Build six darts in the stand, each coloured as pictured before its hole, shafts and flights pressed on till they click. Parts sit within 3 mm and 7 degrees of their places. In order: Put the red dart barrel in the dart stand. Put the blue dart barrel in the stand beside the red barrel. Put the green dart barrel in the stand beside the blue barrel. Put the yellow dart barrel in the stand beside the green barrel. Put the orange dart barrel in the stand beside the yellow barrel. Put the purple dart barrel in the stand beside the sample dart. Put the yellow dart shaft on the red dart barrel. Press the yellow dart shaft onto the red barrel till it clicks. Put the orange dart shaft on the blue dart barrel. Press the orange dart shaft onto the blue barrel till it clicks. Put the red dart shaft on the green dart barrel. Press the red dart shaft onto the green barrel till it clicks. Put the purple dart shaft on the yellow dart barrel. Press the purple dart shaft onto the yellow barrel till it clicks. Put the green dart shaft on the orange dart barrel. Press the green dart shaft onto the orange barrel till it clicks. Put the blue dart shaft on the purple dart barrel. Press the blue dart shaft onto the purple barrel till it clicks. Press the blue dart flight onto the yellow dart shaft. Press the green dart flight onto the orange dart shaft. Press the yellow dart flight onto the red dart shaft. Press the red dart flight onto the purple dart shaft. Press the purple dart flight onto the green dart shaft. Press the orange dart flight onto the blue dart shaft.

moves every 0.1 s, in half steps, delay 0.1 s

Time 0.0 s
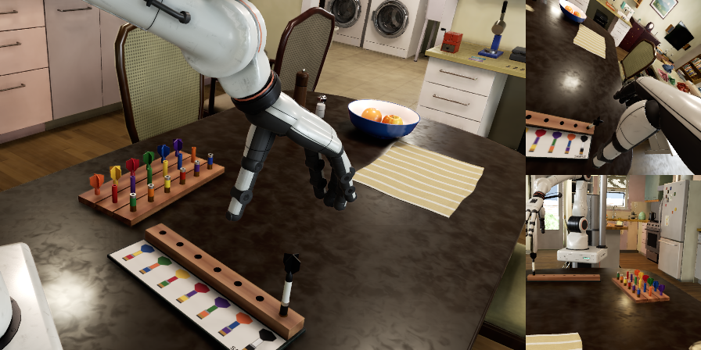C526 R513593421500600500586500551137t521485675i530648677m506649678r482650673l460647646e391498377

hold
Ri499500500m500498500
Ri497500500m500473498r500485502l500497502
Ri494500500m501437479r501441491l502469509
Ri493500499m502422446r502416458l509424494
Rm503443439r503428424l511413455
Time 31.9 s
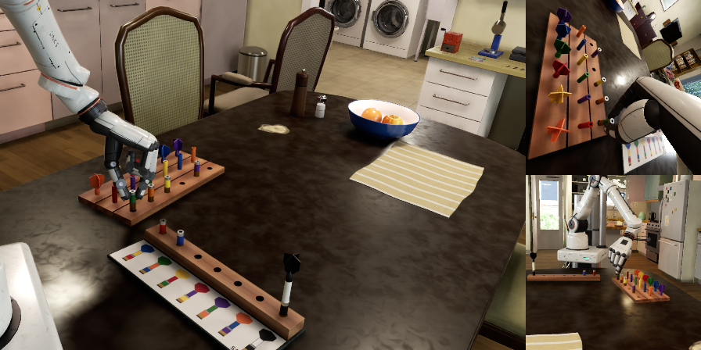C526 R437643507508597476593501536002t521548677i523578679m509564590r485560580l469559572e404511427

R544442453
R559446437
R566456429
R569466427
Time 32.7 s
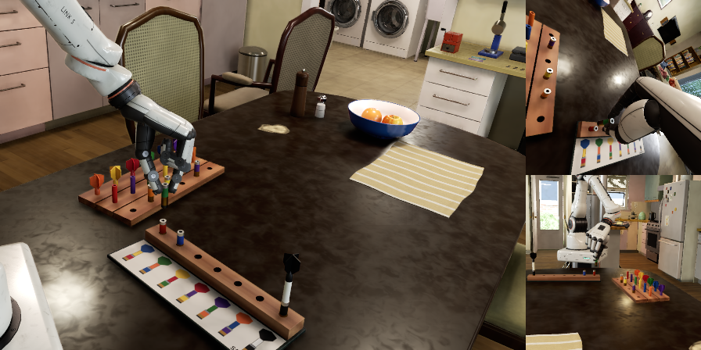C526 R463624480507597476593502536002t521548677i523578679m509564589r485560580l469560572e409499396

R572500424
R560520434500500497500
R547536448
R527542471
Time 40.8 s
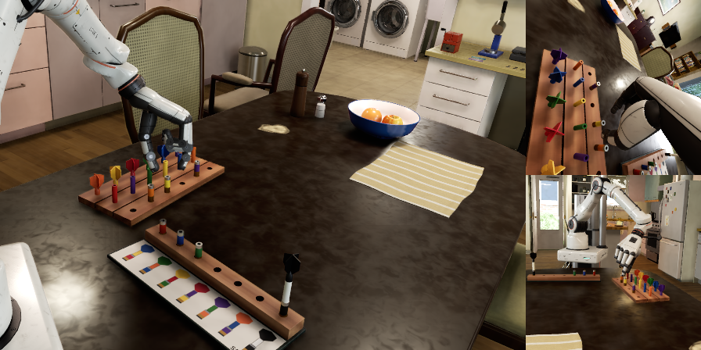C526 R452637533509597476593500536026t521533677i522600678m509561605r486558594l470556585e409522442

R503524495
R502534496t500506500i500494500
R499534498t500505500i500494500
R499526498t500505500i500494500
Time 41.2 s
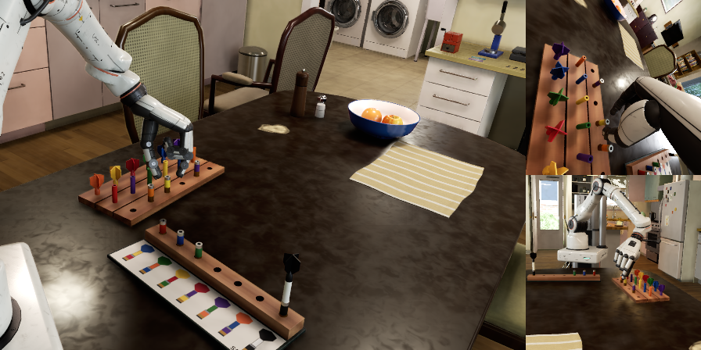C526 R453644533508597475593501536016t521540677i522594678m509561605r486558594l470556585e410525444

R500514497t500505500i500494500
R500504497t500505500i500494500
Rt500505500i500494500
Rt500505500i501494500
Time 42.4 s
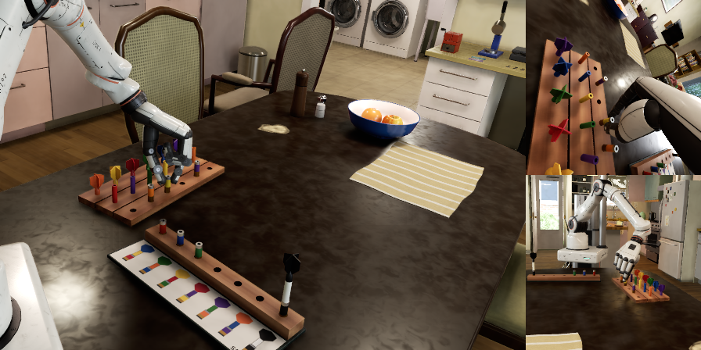C526 R453646533508597476593501536000t522551677i523581678m509561601r486557590l470556581e410526445

R499492498r500501496
R500484497m500500496r500501496l500501497
R502470493m500500496r500501496l500501497
R507458483
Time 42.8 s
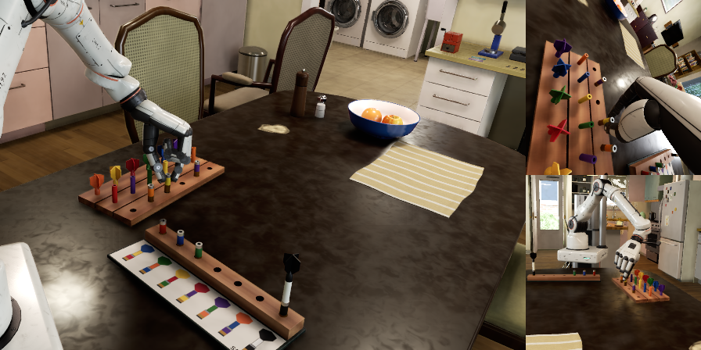C526 R453644532508597476593501536000t521551677i523581678m509562597r486558585l470557577e410525445

R518454457m500500496r500501496l500501497
R530462431m500500496l500501497
R540470415502500499500
R542476408m500501497r499502498l500501498
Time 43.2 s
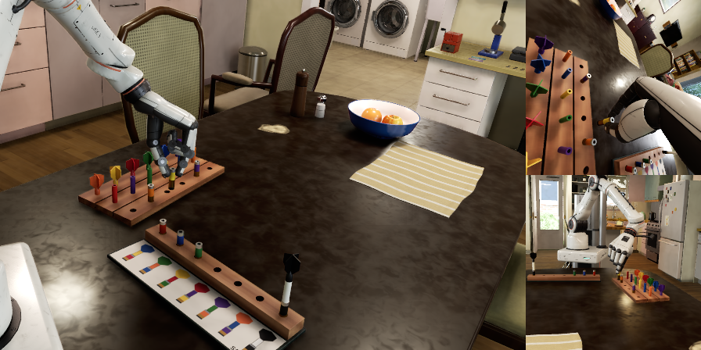C526 R458636522508597476593501536000t521551677i523581678m509562592r486559581l469559573e411517436

R543480404499500498500
R543482404
R542484408499500498500m500501499r500501499
R543482406
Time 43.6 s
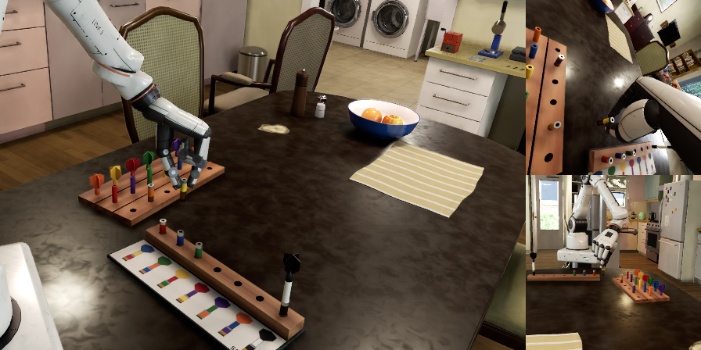C526 R467632501509597477593500537000t521551677i523581678m509563590r485560580l469560572e413507420

R543482406500500497500
R543482406
R543484404
R543486406497502497500
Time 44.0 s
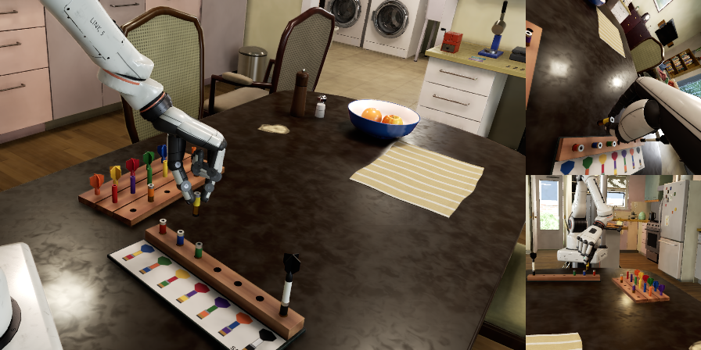C526 R476628481510597478593499537000t521551677i523581678m509564589r486561579l469560572e413501404

R543490406
R543496409500500497500
R538506416
R533518428
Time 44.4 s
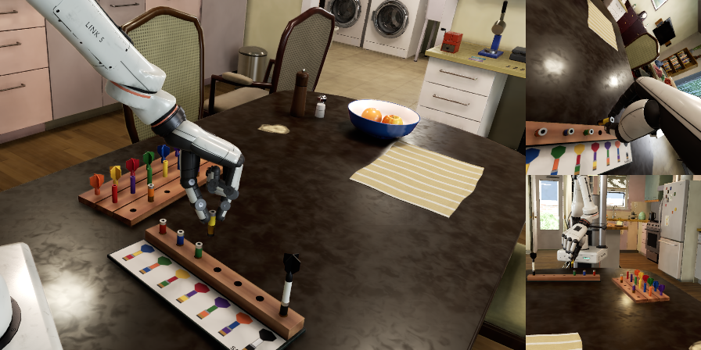C526 R486627461511597478593498537000t521551677i523581678m509564589r486561579l469560572e410498391

R521526455
R510530475497500497500
R505524490
R502514496
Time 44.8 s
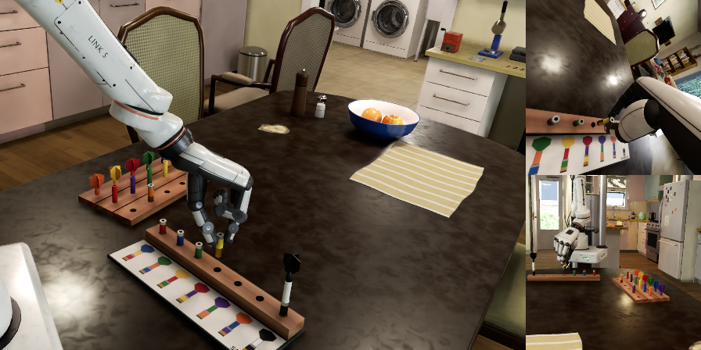C526 R490633452512597477593497537000t521551677i523581678m509564589r486561579l469560572e410498389

hold
hold
R500498500
hold
hold
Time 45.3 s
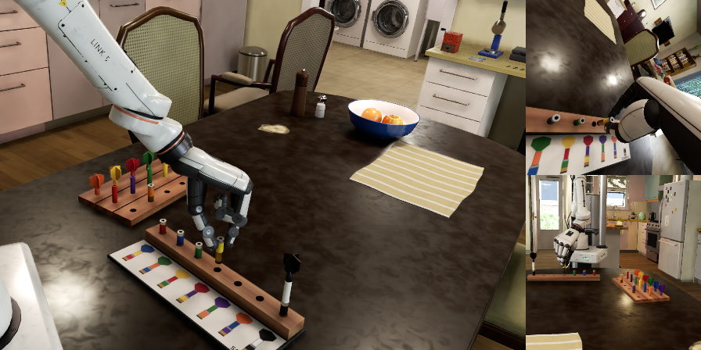C526 R490634452512597477593497537000t521551677i523581678m509564589r486561579l469560572e411498390

Rt502507498
hold
hold
R499502498
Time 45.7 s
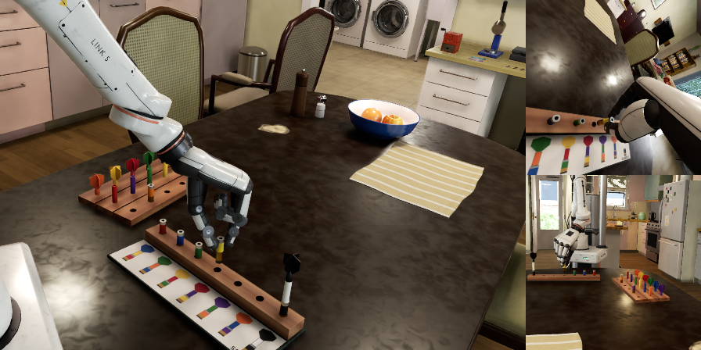C526 R490634452512597477593497537000t522551677i523581678m509564589r486561579l469560572e411498390

R499506498502500499500
R499510498
R499510498
R499510498502500499500
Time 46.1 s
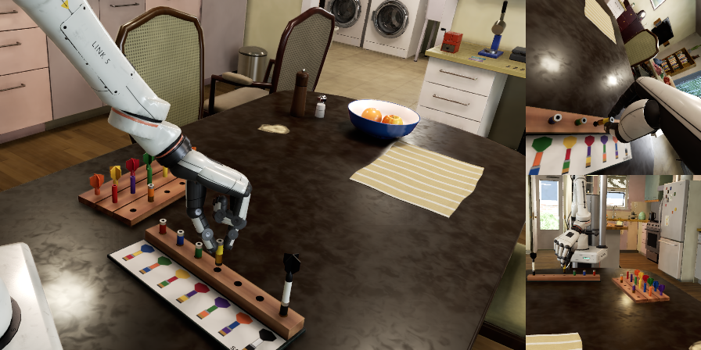C526 R490636452513597478593496537000t522551677i523581678m509564589r486561579l469560572e412498392

R499510498
R499508498
R500506500
R502506499
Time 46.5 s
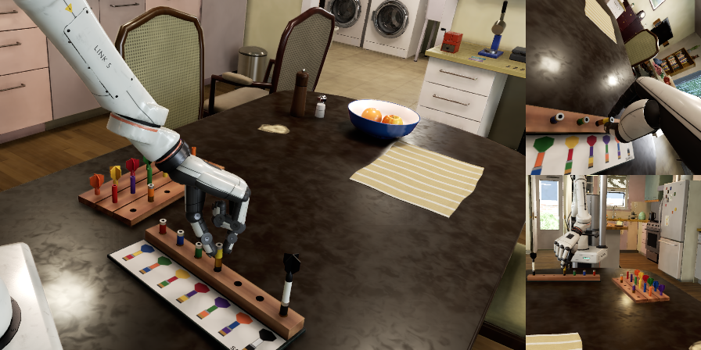C526 R489638452513597478593496537000t522551677i523581678m509564589r486561579l469560572e413499393

R502506499
R500508497
R500508497
R500498500
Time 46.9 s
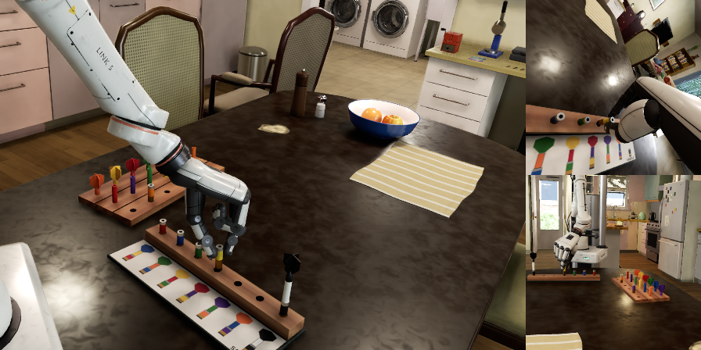C526 R490640452513597478593496537000t522551676i523581678m509564589r486561579l469560572e414499394

R499496498
hold
R500500497
R502498499
hold
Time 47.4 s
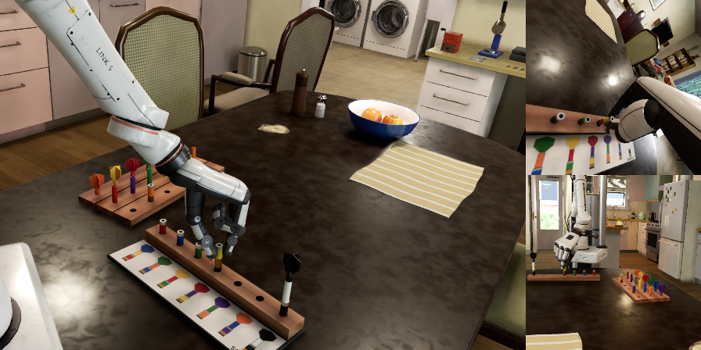C526 R490639452513597478593496537000t522551676i523580678m509564589r486561579l469560572e414499394

Rt500506498
R499502498t500503499i500496499m500500501r500500501l501499502
R499506498m500499504r500499503l501498503
R499508498m500499505r500498504l501498504
R500508497m500499505r500499504l501499503
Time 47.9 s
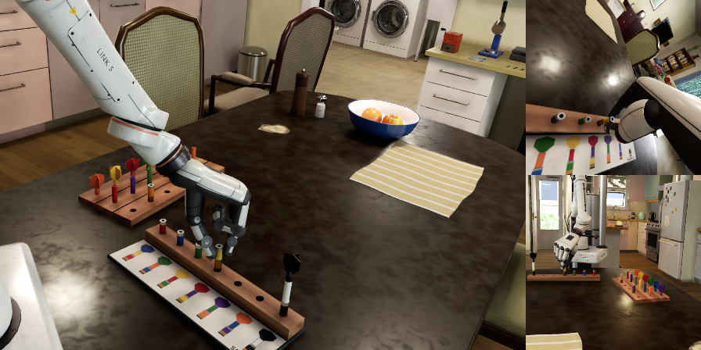C526 R490640452513597478593496537000t522550676i523581678m509563590r486560581l469559573e414499395

R500508497
R500508500
R500508500m500500501r500499501l501500501
R499508498
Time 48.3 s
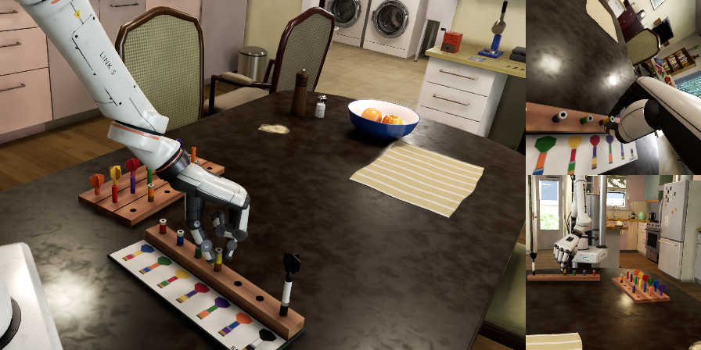C526 R490642452513597478593496537000t522550676i523581679m509562595r486559585l469558576e416500397

R499506498
R500506500
R502508499
R500508497
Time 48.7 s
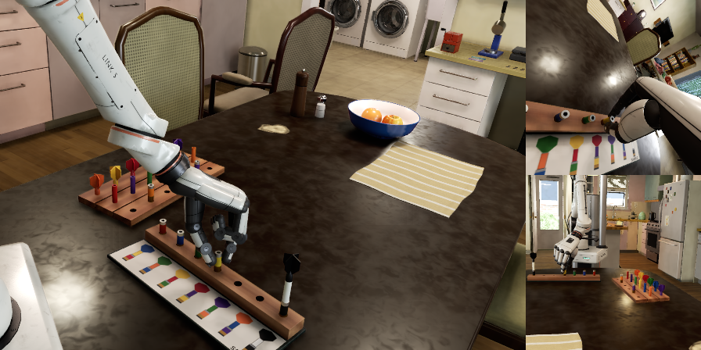C526 R490644452513597478593496537000t522550676i523581678m509562596r486558585l470557577e417500398

R499504498
hold
hold
Rm500500501l500500501
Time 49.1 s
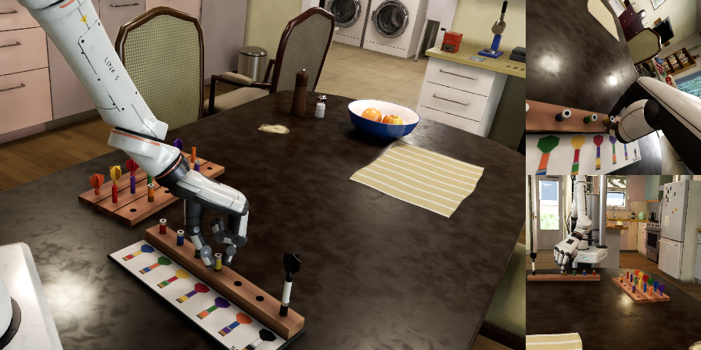C526 R490645452513597478593496537000t522550676i523581678m509562596r486558585l470557577e417500399

Rt500501500i500499500
Rt500499500i500501500m500500499l500500499
R500496497i500501500m500500499l500500499
Rt500498500i500502500
Rt500498500i499503500
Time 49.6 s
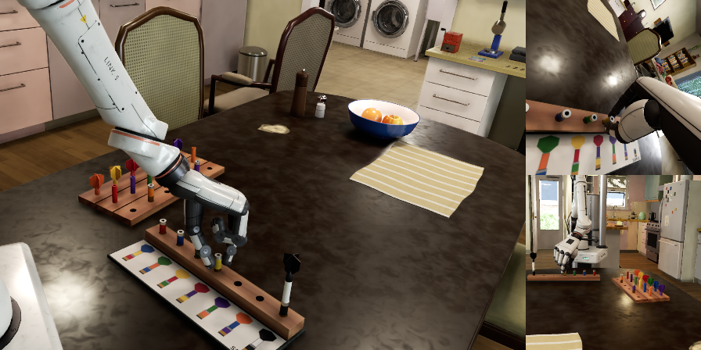C526 R490645452513597478593496537002t521549677i523582679m509563596r486558585l469557577e417500398

R500494500t500495500i499505500m500500501l501500501
R500486500t500490500i499511500m500500503r500500503l501500502
R499468498t500486500i499515500m500501505r500499506l500500502
R495454504t500489500r500499507l500499502
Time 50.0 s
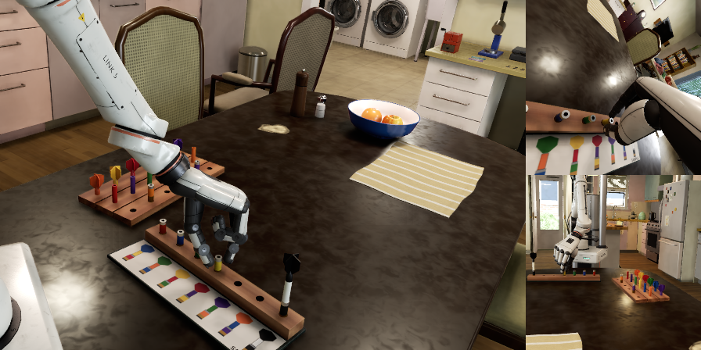C526 R490644452513597478593496537009t521544677i522586678m509563597r486558586l470557578e416500398

R480452528t500494500m499500503r500499504l500499502
R462458557500500503500m499500503r500500503l500500502
R448474577l500500502
R442488585497500503500m500500502l500500502
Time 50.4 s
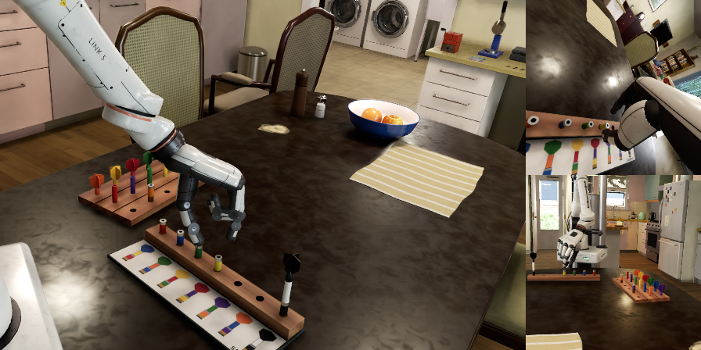C526 R484633461513597479593496537026t521533677i521599679m509563602r486557593l469557581e411499394

R440496590m500499502l501500502
R440498590500500503500l501500502
R439496588m500499502
R440496590501500504500l500499501
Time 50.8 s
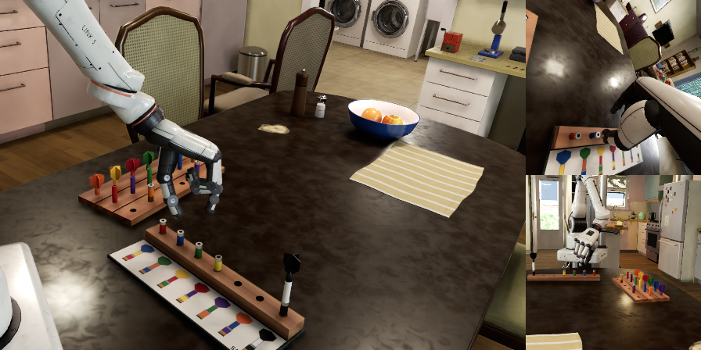C526 R473632478513596477593497537026t521533677i521599679m509562604r486557594l470557583e412501403

R439496591l500499501
R440496590500500503500
R440496587500500503500
R443498584500500503500
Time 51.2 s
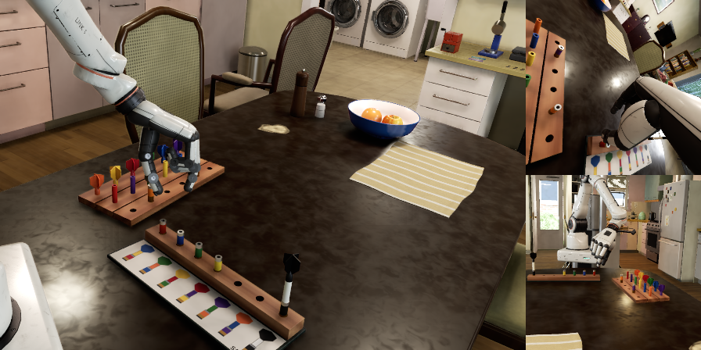C526 R459631498511596476593498536026t521533677i521599679m509561605r486557594l469556584e410505416

R447502579
R455508566500500503500
R469518546
R481522527
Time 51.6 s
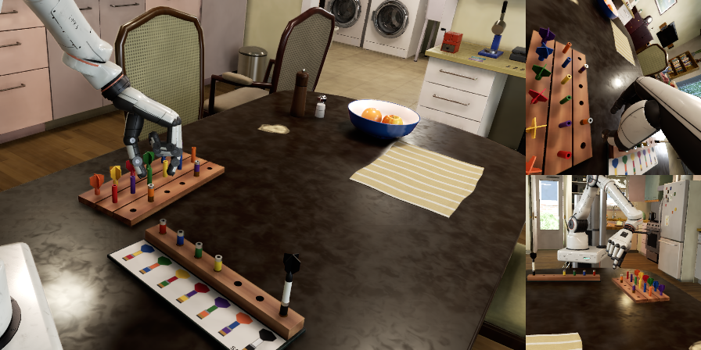C526 R447632516510596475593499536026t521533677i521599679m509561605r486557594l469555584e407512429

R494518511
R498510501
R502504499
hold
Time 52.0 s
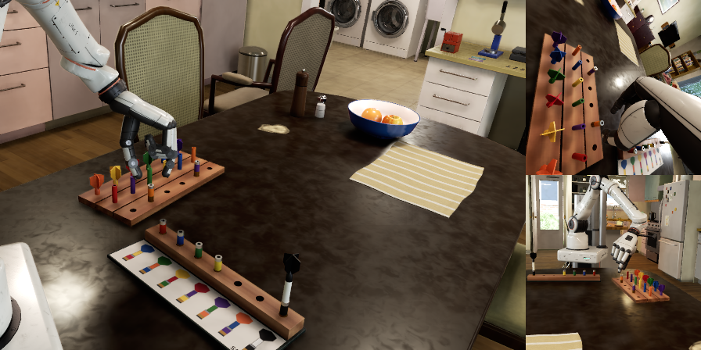C526 R445636520510596475593500536026t521533677i521599679m509561605r486557594l469555584e406515434

R500498497
hold
hold
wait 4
R500512497501500502500t500505500i500493499
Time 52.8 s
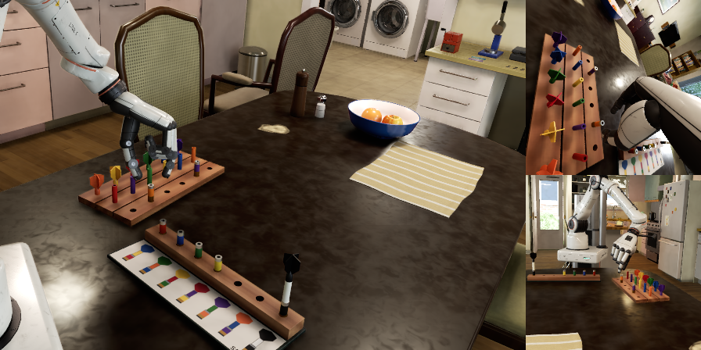C526 R445637520510596475593500536026t521533677i521599679m509561605r486557594l469555584e406515433

R500528497503500503500
R500536497t500505500i500493500
R500534497t500504500i500495500
R500528497t500504500i500495500
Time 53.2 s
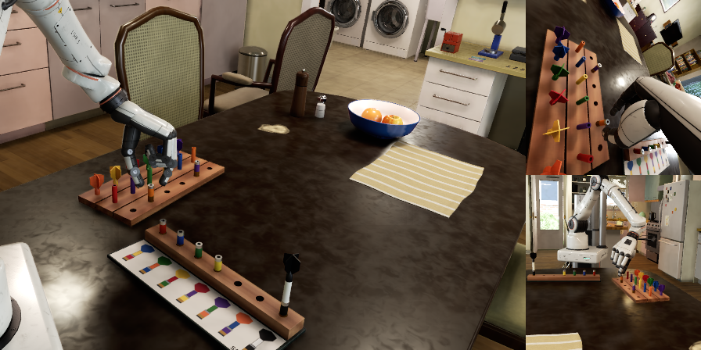C526 R445643520508597476593501536018t521538677i522593678m509561605r486557594l469555584e407516435

R500516500t500504500i500494500
R499504498500500500500t500504500i500495500
Rt500504500i501495500
R500498497t500505500i501494500
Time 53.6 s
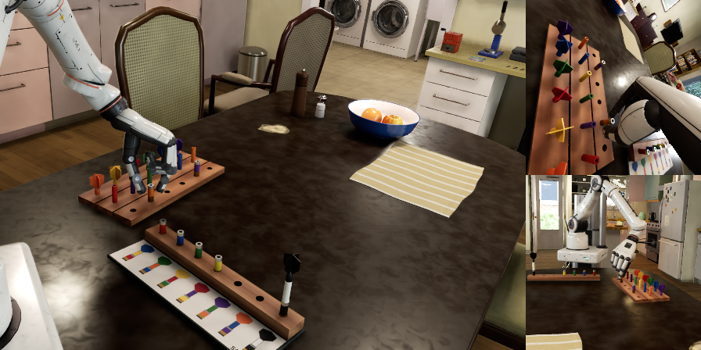C526 R445646520508597476593501536009t522544677i522585678m509562605r486557594l469555584e407518437

Rt500505500i501495500
Rt500505500i500494500
Rt499505500i500494500
Rt500501499i500498499
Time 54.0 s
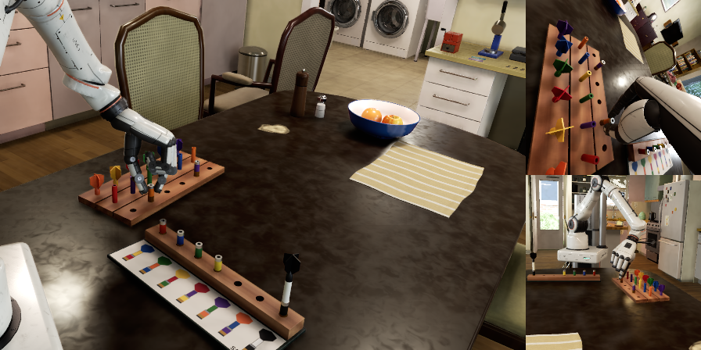C526 R445646520508597476593501536002t522548677i523581679m509562605r486557594l469555584e407518437

Rt500505498i501494497m500500497r500500498l501500498
Rt501508497i501493496m500499495r500500496l501501496
Rt501508498i501493498r500500496
Rm500500495r500500496l501501496
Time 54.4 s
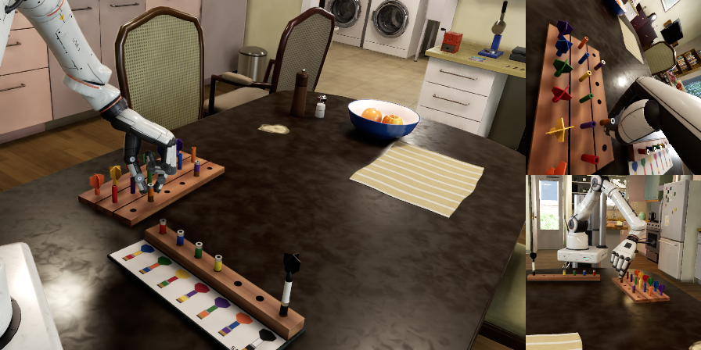C526 R445646520508597476593501536000t521549676i523579678m509561602r486557591l470556581e407518437

R502492499m500500495r500500496l501501497
R500484497r500500496l501501497
R503468492m500500496r500501496l500501497
R511456482m500500496r499501496l500501497
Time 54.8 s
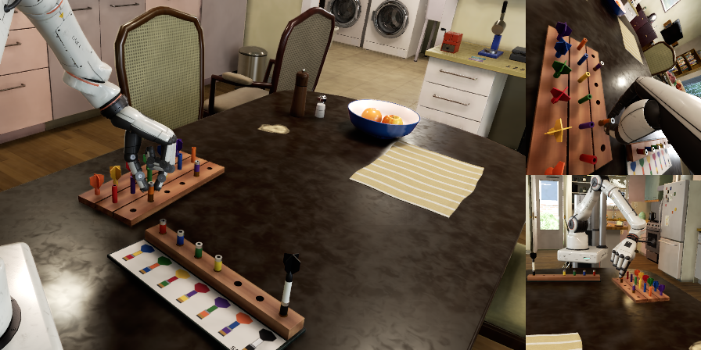C526 R445644519508597476593501536000t521549676i523579678m509561597r486557586l470557577e407517437

R530454461
R547464435m500500496r499501496l500501497
R559472419
R562476413m500501497l500501498
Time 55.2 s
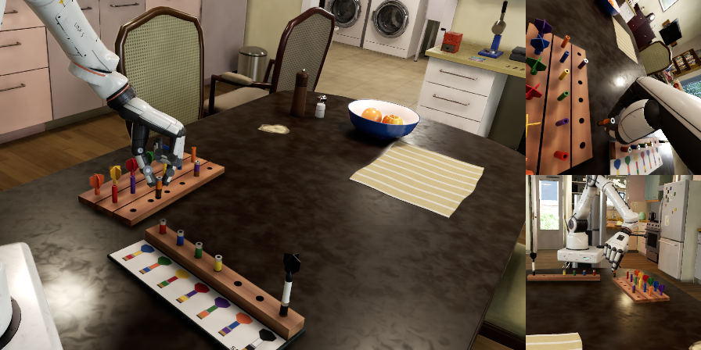C526 R453636509508597476593501536000t521549676i523579678m509562592r486558582l469559574e409511427

R563480411m500502497r500502498
R564482412
R564484412
R565482411
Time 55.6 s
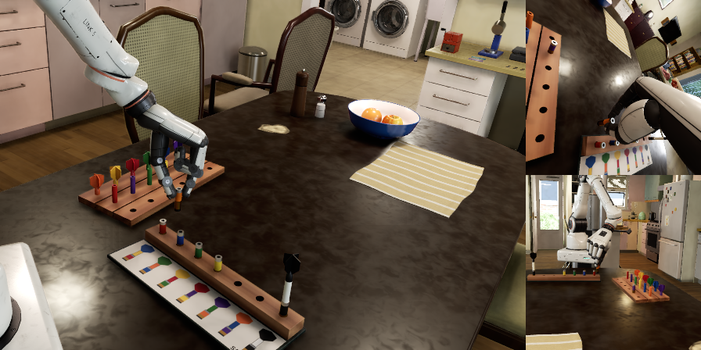C526 R468631488508597477593501536002t521549676i523579678m509564589r486560580l469560573e412502409

R565482411
R564482412
R564484409
R564484412
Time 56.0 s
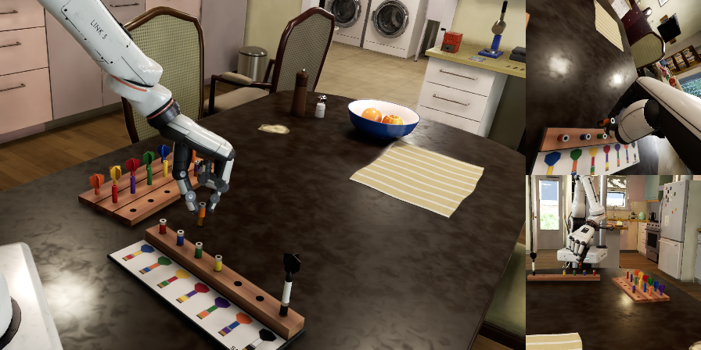C526 R482628468507597477593502536002t521549676i523579678m509564589r486560580l469560573e412499395

R565488411
R562494413
R558506420497502497500
R548518434
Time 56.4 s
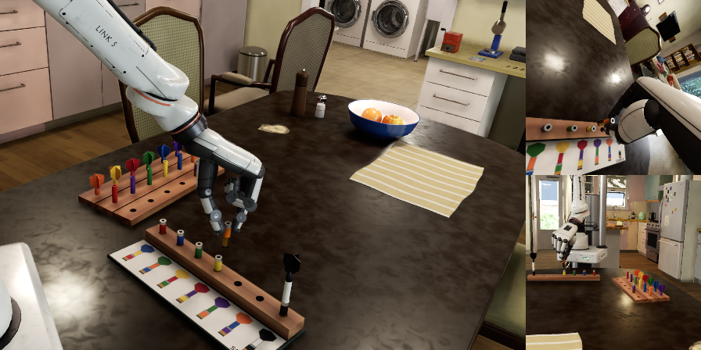C526 R495627452507597477593502536002t521549676i523579678m509564589r486560580l469560573e410498388

R533526458
R517530477
R506524492
R502516496
